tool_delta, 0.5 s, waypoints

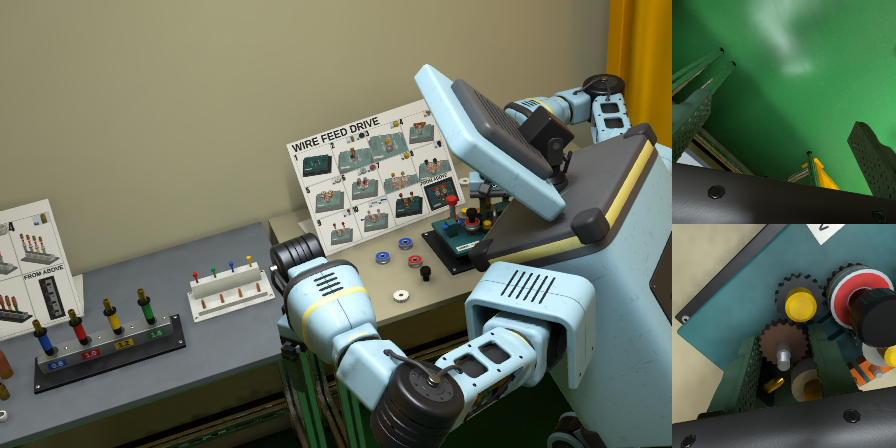R 242 1043 1542, 1 100 0, -99 1 16, 39. L -152 869 925, 0 100 0, -53 0 -85, 110. Base. Camera 1118, -8 54 83, 99 14 0

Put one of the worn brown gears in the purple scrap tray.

R500500482499501500461 B500500500
